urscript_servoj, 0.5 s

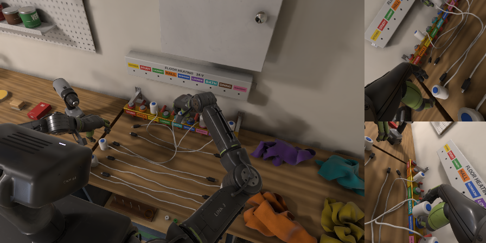R joints 81 28 -69 73 83 -57 -22, 635 -65 155, 22 5 -97, 49 86 15, 27, tips 15 24 124, 24 67 125, 5 65 125, -11 43 55, -22 42 51. L joints 62 71 -66 127 48 -59 35, 467 252 83, 19 9 -98, -90 41 -14, 51, tips 15 -14 125, 24 -80 125, 6 -80 125, -10 -40 66, -22 -39 59. Torso joints 426. Base. Camera -59 -299 875, 66 22 -72, 33 -94 1
servoj([1.4130, 0.4874, -1.1962, 1.2827, 1.4557, -1.0015, -0.3807]) # right
rq_move(183) # right
set_thumb([0.015, 0.024, 0.124]) # right
set_index([0.024, 0.067, 0.125]) # right
set_middle([0.005, 0.065, 0.125]) # right
set_ring([-0.011, 0.043, 0.055]) # right
set_little([-0.022, 0.042, 0.051]) # right
servoj([1.0743, 1.2392, -1.1597, 2.2128, 0.8406, -1.0236, 0.6177]) # left
rq_move(119) # left
set_thumb([0.015, -0.014, 0.125]) # left
set_index([0.024, -0.080, 0.125]) # left
set_middle([0.006, -0.080, 0.125]) # left
set_ring([-0.010, -0.040, 0.066]) # left
set_little([-0.022, -0.039, 0.059]) # left
set_torso([0.426])
set_base([0.000, 0.000, 0.0000])

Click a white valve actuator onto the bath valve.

servoj([1.4342, 0.2973, -1.1755, 0.9790, 1.4884, -0.9847, -0.5433]) # right
rq_move(221) # right
set_thumb([0.018, 0.054, 0.114]) # right
set_index([0.022, 0.051, 0.121]) # right
set_middle([0.005, 0.053, 0.120]) # right
set_ring([-0.010, 0.043, 0.056]) # right
servoj([1.0741, 1.2395, -1.1592, 2.2167, 0.8390, -1.0259, 0.6215]) # left
rq_move(118) # left
set_base([0.000, 0.000, -0.0002])
